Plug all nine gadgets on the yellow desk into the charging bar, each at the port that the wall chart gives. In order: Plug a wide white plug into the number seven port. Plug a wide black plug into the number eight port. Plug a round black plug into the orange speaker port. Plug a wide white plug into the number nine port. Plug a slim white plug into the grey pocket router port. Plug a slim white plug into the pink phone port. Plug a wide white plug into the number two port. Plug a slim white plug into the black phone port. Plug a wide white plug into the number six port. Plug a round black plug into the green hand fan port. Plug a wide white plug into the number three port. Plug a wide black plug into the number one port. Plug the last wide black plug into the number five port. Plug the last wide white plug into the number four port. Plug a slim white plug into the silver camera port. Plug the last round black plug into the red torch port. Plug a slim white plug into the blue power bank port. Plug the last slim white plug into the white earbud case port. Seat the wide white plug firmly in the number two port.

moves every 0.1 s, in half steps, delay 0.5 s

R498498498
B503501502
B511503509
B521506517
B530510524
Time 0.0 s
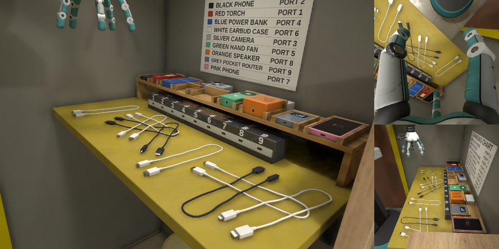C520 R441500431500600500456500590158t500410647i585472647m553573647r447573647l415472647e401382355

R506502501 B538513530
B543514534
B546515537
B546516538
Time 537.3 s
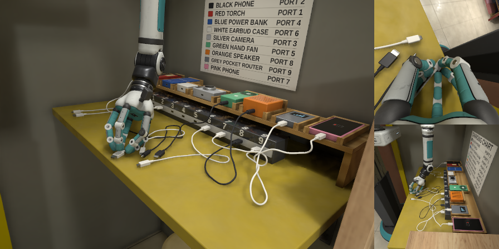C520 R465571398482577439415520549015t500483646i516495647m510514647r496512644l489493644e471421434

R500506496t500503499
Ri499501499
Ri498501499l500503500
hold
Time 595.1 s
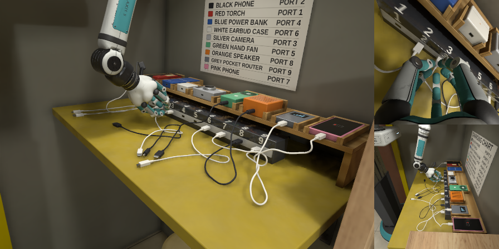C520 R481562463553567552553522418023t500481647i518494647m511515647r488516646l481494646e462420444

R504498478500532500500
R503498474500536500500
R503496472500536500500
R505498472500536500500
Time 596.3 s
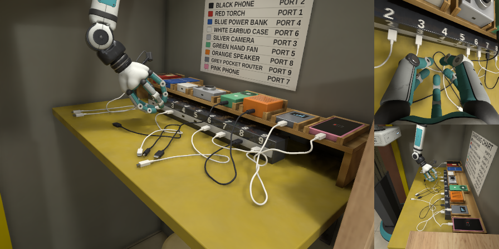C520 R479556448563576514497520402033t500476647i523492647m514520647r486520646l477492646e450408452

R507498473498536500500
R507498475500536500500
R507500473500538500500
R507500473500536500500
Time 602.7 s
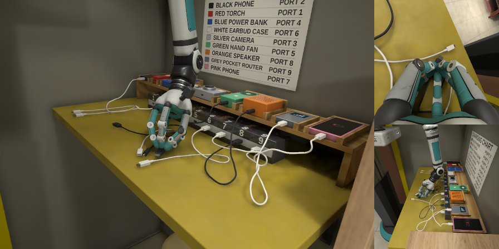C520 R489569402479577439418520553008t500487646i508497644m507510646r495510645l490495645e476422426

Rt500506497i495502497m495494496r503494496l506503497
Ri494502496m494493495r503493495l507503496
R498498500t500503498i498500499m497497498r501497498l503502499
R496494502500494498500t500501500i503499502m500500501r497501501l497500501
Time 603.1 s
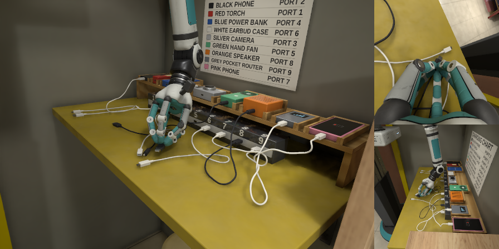C520 R489566401479577440418520553009t500488646i509497645m508510646r495510646l489496645e476420425

R495488506500486498500m499500500r498500501l499501501
R493480509500476500500t500505498i497501498m496495497r502496498l504502498
R491472511500470500500t500507496i493502495m494492494r505492495l508503495
R488468513500466500500
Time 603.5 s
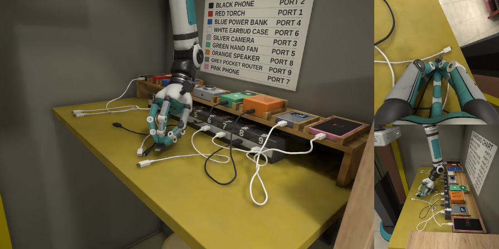C520 R489566401479577439418520553007t500488646i508498644m507510646r495509645l490495645e476420426

R488468513500464500500i494502497l507503496
R488470515500462500500
R490470515498462500500
R490470513498464500500t500502499i499500500m498497499r500497499l502502499
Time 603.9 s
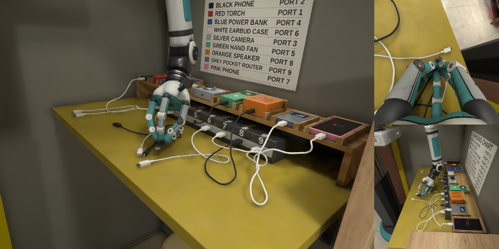C520 R488563403488577437411520542009t500488647i509497645m507510646r494510646l489496646e472415430

R489470511500464500500
R488470513500464500500m498497498
R490472515500464500500i499500499
R492476519500464500500r501497498
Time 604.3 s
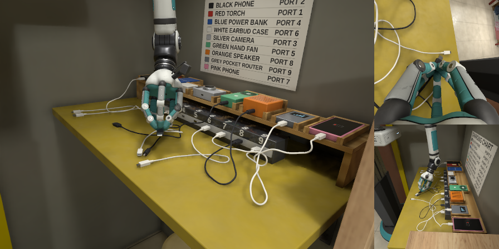C520 R486556407506577436403520515007t500489646i508498645m507510646r495510645l489495645e466407436

R491482523500464500500
R493488527500464500500
R493490529500464500500
R493490529500464500500
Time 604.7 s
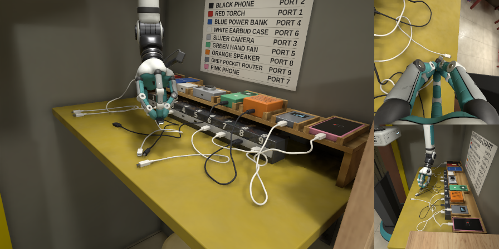C520 R485549410524576440403520488008t500488647i509497645m507510646r494510646l489495646e459400439

R493490529500462500500
R495490530500462500500
R495488528502464500500i498500499
R493490527502464500500
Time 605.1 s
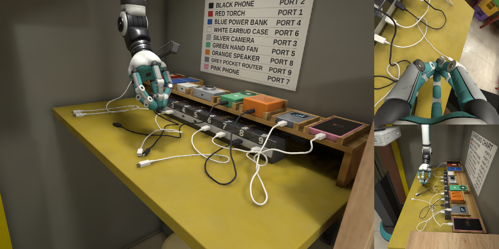C520 R483546416539576449410520461009t500488647i509497645m507510646r494510646l489495646e453396444

R490492531500464500500
R478496536500466498500
R463500540500466500500
R448504546500468500500
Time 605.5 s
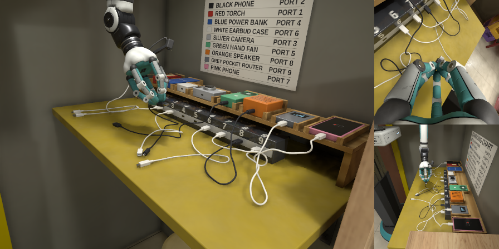C520 R482544424552576462425520437009t500488647i509497645m507510646r494510646l489495646e448394446

R438508551502470500500
R434512551502470500500
R434512551500470500500
R434512551500470500500
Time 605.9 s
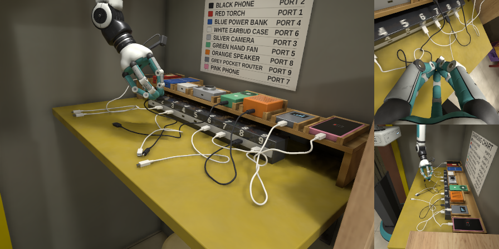C520 R479543432561576477444520419008t500488647i509497645m507510646r494510646l489495646e442393451

R438512553500470500500t500504497i496501498m497495497r503495497l504502497
R452516549500468502500t500503498i498501499m498496498r502496498l503502498
R469520547502466502500t500504498i497501499m497496498l504502498
R485522543502464502500i496501498m496495497r503495497l505503497
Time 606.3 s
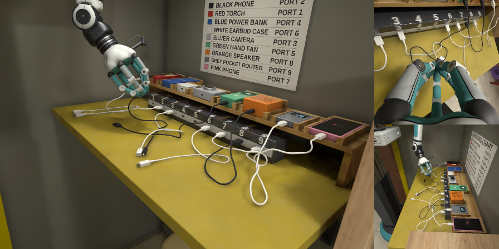C520 R465545445564576492465520409008t500488647i509497645m507510646r494510646l489495646e427396460

R497526540500464500500t500505497i495501497m496494496r503494496
R503528541500464500500t500506497i494502497r504493496l507503496
R506528539500464500500i494502497m495493495
R507528541500464500500
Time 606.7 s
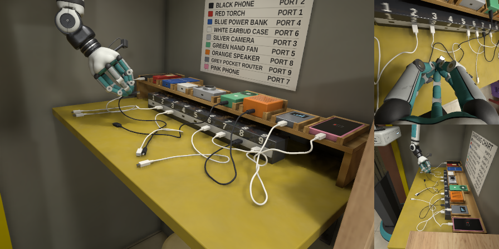C520 R453549457564576507488519403008t500488646i509497645m507510646r494510646l489495646e416400466

R509528545500468498500
R514530550497476492500
R522530555495484487500
R527526549497490490500t500504498i497501498m497496497r502496497l504503497
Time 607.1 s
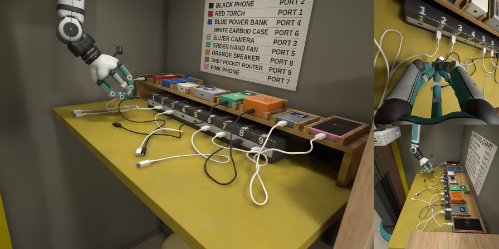C520 R452555467560576524515519403007t500488646i508498645m507510646r494510645l489495645e419407467

R528518539499494492500
R521508525t500503499i499500500m498497499r501497499l502502499
R515500512
R508498503500500500500i498500499m498497498
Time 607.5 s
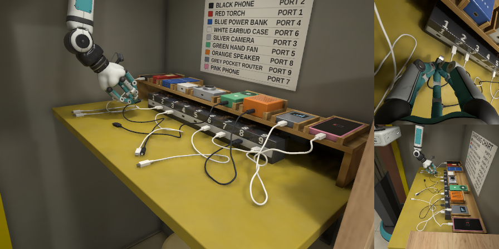C520 R455562479557574535536515408007t500489646i508498645m507510646r494509646l489495646e423415468

Rt500504498i497501498m497496497r502496498l504502498
Rt500505497i496501497m496495496r503495497l506502497
Ri495501497m496494496
Rt500506497i494502497m495493496r504493496l508503496
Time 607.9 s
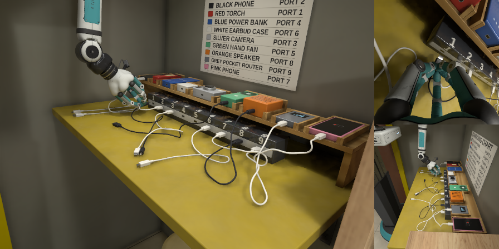C520 R461565487560572536540512409008t500488647i509498645m507510646r494510646l488496646e425418468

R502498498501498506500t500507496i493502496m495492495r504493495l508504495
R504498498503498512500
R506496497504500521500
R506494497503500525500t500506497i494502497
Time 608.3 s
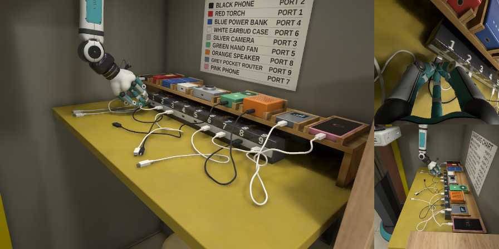C520 R461565488560572536540512409007t500489646i508498645m507510646r494509646l489495646e425418468

R506496497505498527500
R508496497507500527500
R506496497507500523500m495493496r503494497l507503496
R504496496506500517500m495493495r504493496
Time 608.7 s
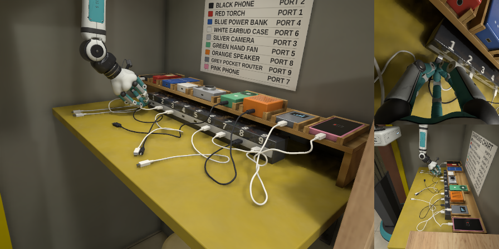C520 R462566488554575537540516410006t500489646i508498645m507510646r495509645l489495646e430416466

Rt500504498i496501498m496495497r502495498l505503497
Rt500503498i498500499m498496498r501497498l503502498
hold
Rt500504498i497501498m497495497r502496498l504502498
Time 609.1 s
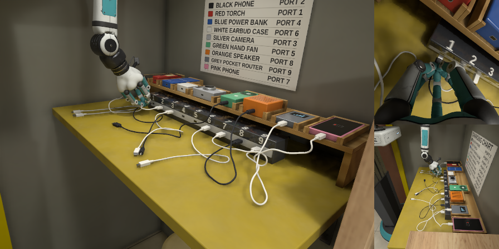C520 R463565488539583540535527410006t500489646i508498645m507510646r495509645l489495646e439411461

Ri496501497m496495496r503495497l506503497
Rt500501500i502499501m499499500r498501501l499500501
R502500498504500504500t500502499i499500500m498497499r501498499l502502499
R504502498505500507500t500506497i494502497m495493496r504494496l507503496
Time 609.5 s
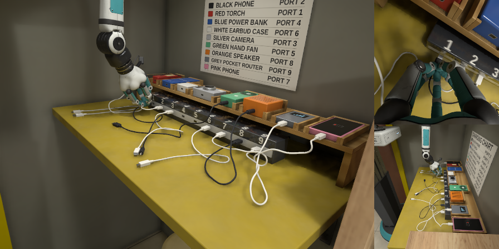C520 R463565488535584542534530411007t500488647i508498645m507510646r494509646l489495646e440410459

R504500498506498505500t500508496i491503496m494491494r505492495l509504495
R504498500t500507496i492502496r505492495
R504498500500500500500l509504495
R506498503t500501500i502499501m499499500r499500501l502501500
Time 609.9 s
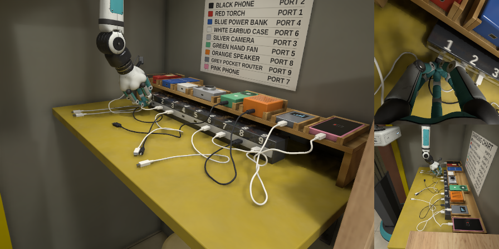C520 R463565488534584542534531411009t500488647i509497645m507510647r493510646l488495647e441410459

R506498505l502502500
R506498505t500501500i502499501
Rl504502498
Rl502501499
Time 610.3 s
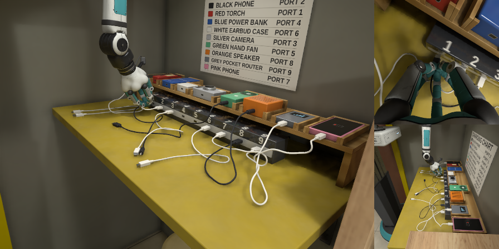C520 R464566488531584544533534412006t500489646i508498645m507510647r495509645l488495647e443411458

hold
hold
R498494496t500500499i502499500m500499499r499500500l500500499
R497490494
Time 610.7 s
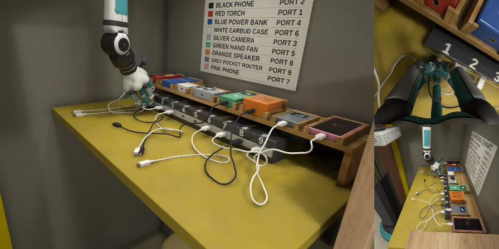C520 R465565489532584544533534412009t500488647i510497646m508511648r493510647l488496648e443411458

R491484491500498496500t500497499i505498500m502502499r498503500l497499499
R485480490499498494500t500500499i502499500m500500499r500501499l500500499
R481478494497494488500t500497500i504498501m502502500r498503500l497499500
R476480497496492481500t500499500i502499500m501501500r499502500l498500500
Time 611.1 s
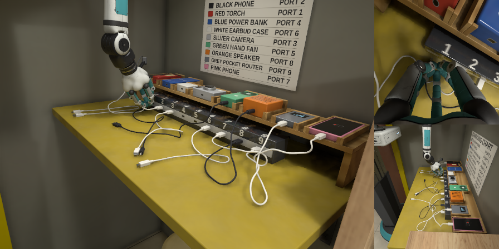C520 R465565489532584544533534412009t500488647i510497646m508511648r493510647l488496647e443411458

R474482497495490477500t500495500i505498500m503504500r497504500l495498500
R476482497497490477500t500499500i501500500m501501500r499501500l499500500
R480486498498494482500t500496500i504499500m502504500r497503500l496499500
R486490496499496488500t500494500i506498500m503505500r496505500l494498500
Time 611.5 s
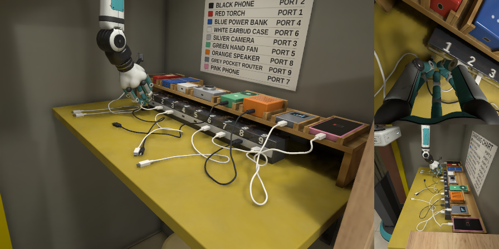C520 R462561488535583544537531412012t500486646i513496646m509511647r492511646l487496646e440408459

Rt500493500i507498500m504506500r496506500l493498500
R498498496500500498500
R500498498
hold
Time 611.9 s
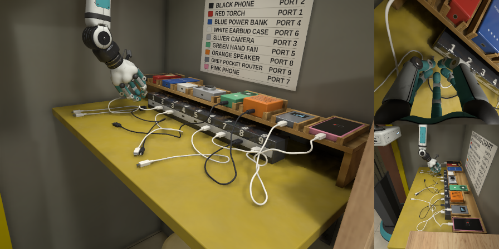C520 R457558488545578544547522414019t500483647i516495646m510514647r490514646l484495646e431407463

hold
hold
hold
hold
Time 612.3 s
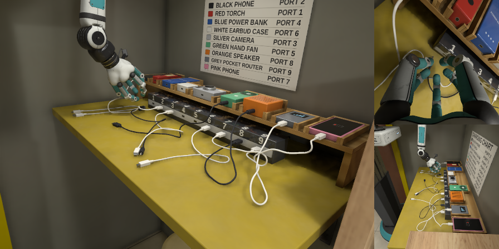C520 R456557488546577544548520415032t500476647i523493646m514520647r486519646l477493646e429408464

hold
hold
R502504498500496500500t500502500i498500500m499498500r501498500l502500500
R504512500498492502500m499498499l502500499
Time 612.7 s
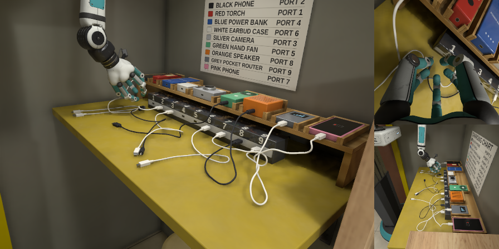C520 R456557488546577544548520415033t500476647i523492646m514520647r486520646l477493647e429408464

R506522503498486502500t500505498i494502497m496494497r504495497l506502497
R507530505498482502500t500502500i498501500m499498500r501498500l502501500
R507532505498482502500t500502499i498501499m498498499r502498499l502501499
R506528503498486502500t500504498i495502498m497496498r503495498l505501498
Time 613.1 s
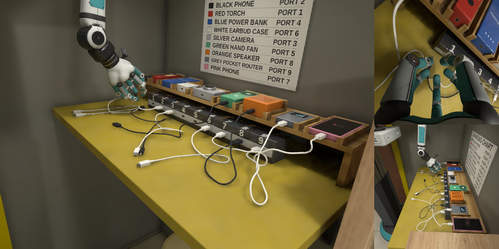C520 R456558488546577545549520415032t500476647i523492646m514520647r486519646l477493647e430408464

R504522500500492502500t500499501i502500501m501501501r499501501l498499501
R502518498t500501500i498501500m499498500r501498500l502500500
R500512498t500503499i495502498m497496498r503496498l505502498
R498506498500500500500t500500501i501499501m500501501r500501501l499500501
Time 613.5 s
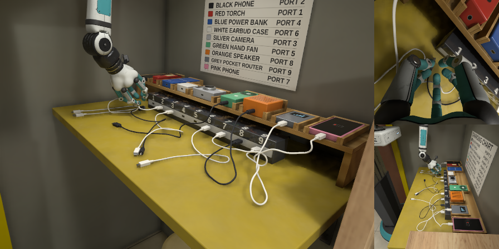C520 R458564489539578548559519421025t500480646i520494646m512516646r488516646l480494645e435413463

R497506494t500502502i499500502m499499502r501499502l500500502
R493508489t500502501i500500502r500500502l500500502
Rt500505500i497501501m498497501r501497501
R499502494t500505500i495502500m497496500r502497500l504502501
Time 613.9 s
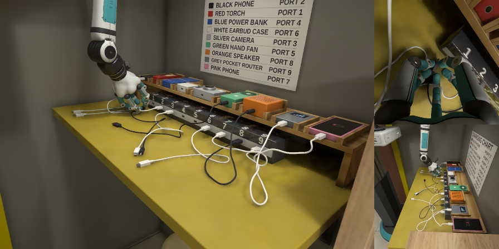C520 R458569490537579549561519423020t500481645i517495645m511514645r490514645l483494645e437418463

Rr500499500
Rt500502499i497501498m498497498r501497498l501501499
R498502498t500505497i492503496m495493496r504492496l506503496
R498502496t500506497i490503495m494492496r505491496l507504496
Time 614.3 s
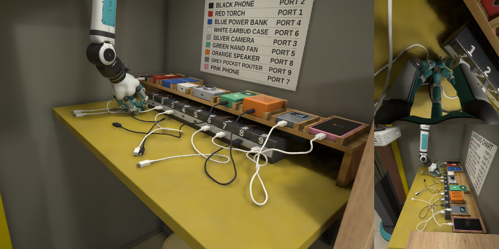C520 R457570489537579549561519423016t500484646i516495647m510513647r492513646l484494646e437419463

Rm495494496
R498502496
hold
hold
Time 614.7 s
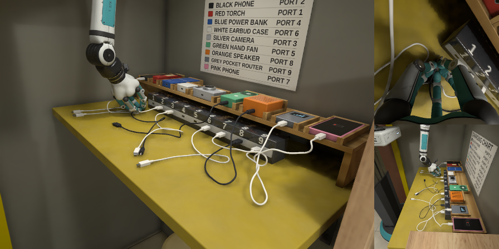C520 R457571489537579549561519423010t500488646i515496647m507509646r493512646l486494646e437420463

R498498496
R498494496
R498488496
R498480496t500506497m495494496r505491495l508504496
R497474494t500505497r504492495l507503496
R497474492t500504498i495502497m496496497r503493496l505503497
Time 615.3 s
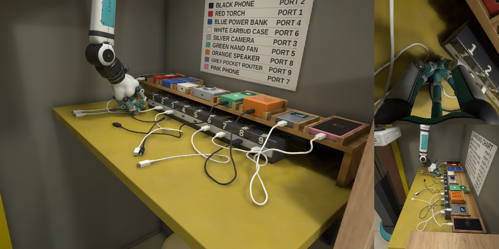C520 R457570488537578550561519423008t500488646i514496647m507508646r494511647l487495646e437420463

R499484494
hold
R500496498
hold
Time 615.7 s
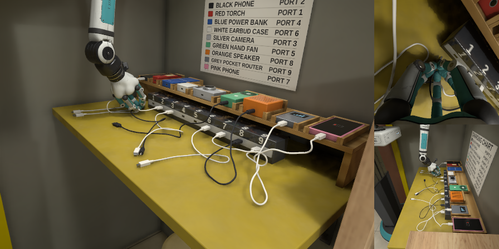C520 R457568488537579549561519423007t500489646i511496646m506508646r494511647l488495646e437416463

R498498498
R496498496500494500500
R497498494498488498500
R495496489498480496500
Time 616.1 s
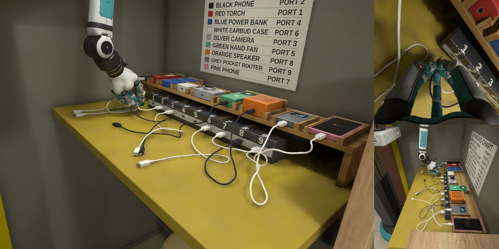C520 R457565487537579549561519423007t500488646i511496646m506508646r494511647l487494646e437414462

R491494487500474496500
R489494487500472496500
R489494487498470496500
R489494487498468496500
